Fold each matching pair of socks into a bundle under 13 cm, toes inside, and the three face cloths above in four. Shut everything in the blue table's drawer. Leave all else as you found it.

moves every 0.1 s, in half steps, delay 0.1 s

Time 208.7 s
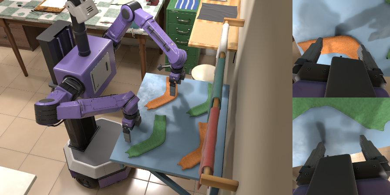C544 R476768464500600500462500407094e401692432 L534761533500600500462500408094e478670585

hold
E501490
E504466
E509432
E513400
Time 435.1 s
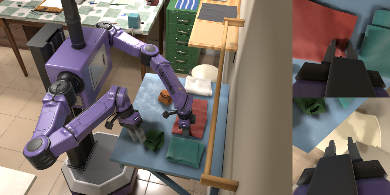C544 R487733427535589472570455444034e406695387 L542769464514599503474507404030e499706538

L502502508e509506510
L502502508501500502495e503510510
L503502510501500502500
L502502508500500500493
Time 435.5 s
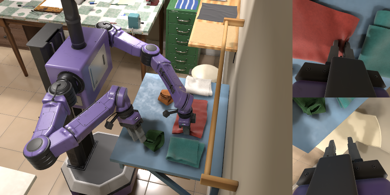C544 R487733427535589472570455444034e405695387 L542769465514599503474507404018e500707540

L502502508498500501500
L502502508498500501496
L503502510
L504504507
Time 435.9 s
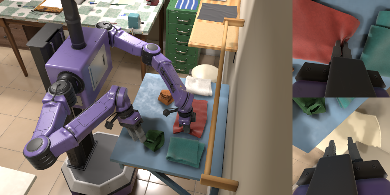C544 R487733427535589472570455444034e406695387 L543769466514599502474506404008e501707542

L505504509
hold
L502504508
hold
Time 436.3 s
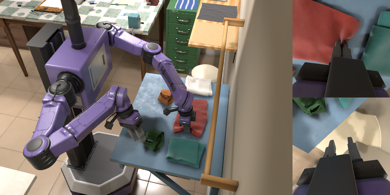C544 R487733427535589472570455444034e406695387 L543769467514599502474505404008e502707543

hold
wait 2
L503494503499500502500
L503482505497500503500
L502472508497500503500
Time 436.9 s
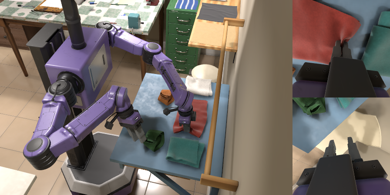C544 R487733427535589472570455444034e406695387 L543768467513599502474505404008e503707544

L502466508495500503500
L502462508495500503500
L502462508495500503500
L503464512495500503500
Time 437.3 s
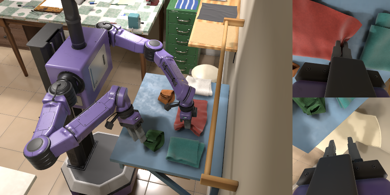C544 R487733427535589472570455444034e406695387 L544763469512599499474502404008e505705547

L504464514495500503500e511494526
L506462521495500503500
L504464524495500505500
L507464527495500503500
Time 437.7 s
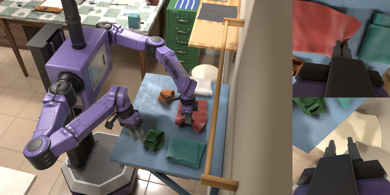C544 R487733427535589472570455444034e406695387 L544756471510599495474498404007e507703551

L508466529493500504500
L509470533493500504500
L509472535493500504500
L510478537493500504500
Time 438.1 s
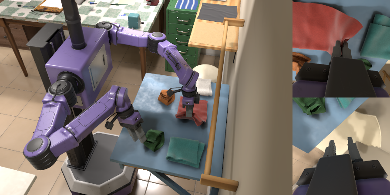C544 R487733427535589472570455444034e405695387 L546750476508599491474494404007e510700559

L510480539493500504500e509504549
L511484541492500502500e509506549
L512486544490500503500e508510554
L512488546490500503500
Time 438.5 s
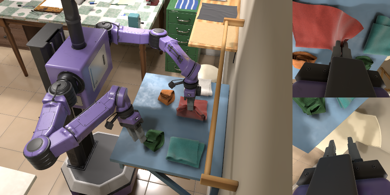C544 R487733427535589472570455444034e405695387 L547746483506599487474488404007e512700568

L512492546491500505500
L511496543491500505500
L511502541493500504500
L510506539492500502500e497520544
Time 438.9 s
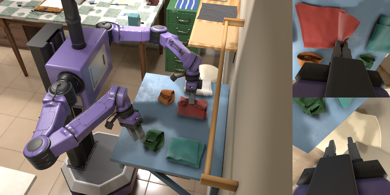C544 R487733427535589472570455444034e405695387 L550745491504598481474482405007e512701577

L510510539492500502500e495520545
L510512539490500503500e494520547
L510514539490500503500e493518545
L510516537490500503500
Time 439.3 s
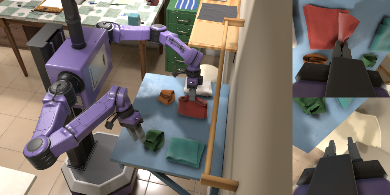C544 R487733427535589472570455444034e405695387 L552746498503597476474477406007e512704586

L507518535491500505500
L509520535489500505500
L510524537486500504500
L510530537486500504500
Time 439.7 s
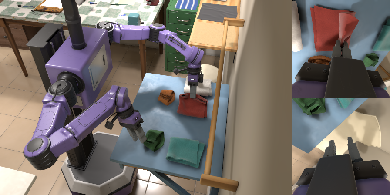C544 R487733427535589472570455444034e406695387 L553749505501595470475471408007e510708593

L510534537485500504500
L508534531485500504500e483532536
L507532527485500504500e482532532
L506532523486500504500e482532526
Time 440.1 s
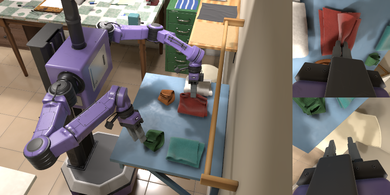C544 R487733427535589472570455444034e406695387 L555755511499592461476462411007e508712601

L505530519487500506500e483524523
L505530517485500506500
L504530514485502506500
L503526512487502506500
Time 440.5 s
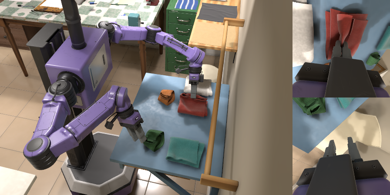C544 R487733427535589472570455444034e406695387 L556760515496588453477453415007e505717605

L503520510491500505500
L502512506
L501506502498500501500
hold
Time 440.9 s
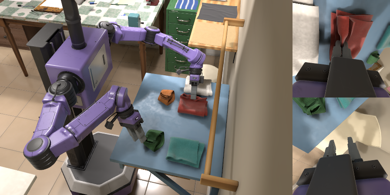C544 R487733427535589472570455444034e406695387 L556764517493585448478447418007e503720607

hold
hold
L501500504494500502500
L502502506488500503500
L501502510485500504500
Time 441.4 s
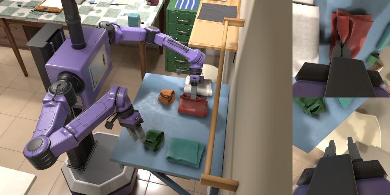C544 R487733427535589472570455444034e406695387 L556765517493584447478447418007e503720607

L501502510485500504500
L502502508
L501502504494500502500
hold
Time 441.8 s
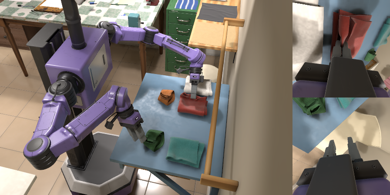C544 R487733427535589472570455444034e406695387 L557765518491579440479439423007e501721610

hold
hold
L501500504510500497504
L503500510519500495515e508490492
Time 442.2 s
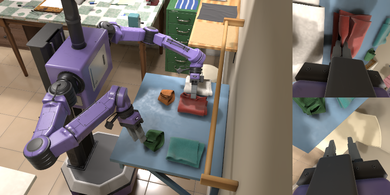C544 R487733427535589472570455444034e406695387 L557765518491579439479438424007e501722610

L503500512525500493500
L504500514527500493500
L503500512527500493500
L504500514525500493500
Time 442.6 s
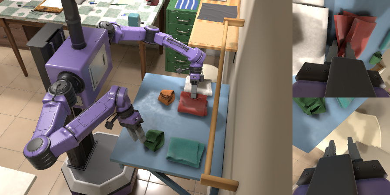C544 R487733427535589472570455444034e406695387 L557765521494587451477451416022e502719608

L504500514523500494500
L504500514523500494500
L504500514525500493500
L503498512523500494500e508490485
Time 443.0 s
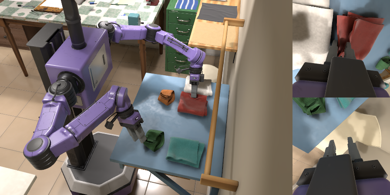C544 R487733427535589472570455444034e406695387 L558765523498594465476465409022e504716606

L503498510515500496500
hold
hold
hold
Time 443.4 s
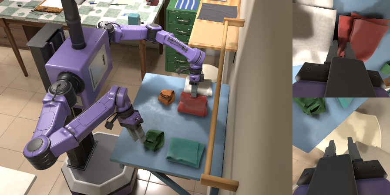C544 R487733427535589472570455444034e406695387 L558765524500596473475474407022e506714604

hold
hold
L499490502504500499500
L497480505506500498500
L498470507507500496500
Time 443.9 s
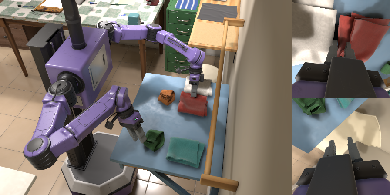C544 R487733427535589472570455444034e406695387 L558764525500597474475475406022e506714604

L498464507510500497500
L496462509510500497500
L494460510510500497500
L493460512510500497500e502484501
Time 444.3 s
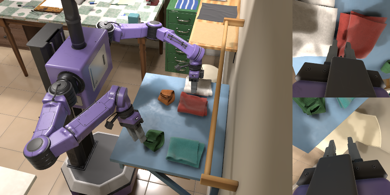C544 R487733427535589472570455444034e406695387 L558758526502598480475481405022e507710604

L491460513510500497500e501482504
L490458515508500498500e502478506
L490458515508500498500e500476508
L490464515508502498500
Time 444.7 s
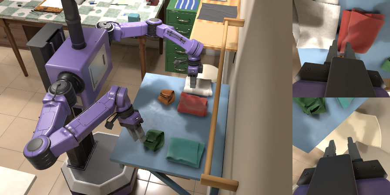C544 R487733427535589472570455444034e406695387 L556751528504599485474486404022e507706605

L491470513
L494482508504500501500
hold
hold
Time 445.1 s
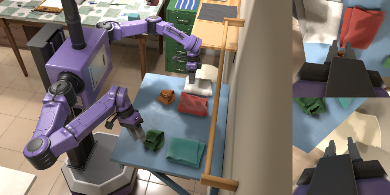C544 R487733427535589472570455444034e406695387 L555746530504599488474489404022e507703607

hold
B497500500
B487500500
B474500500
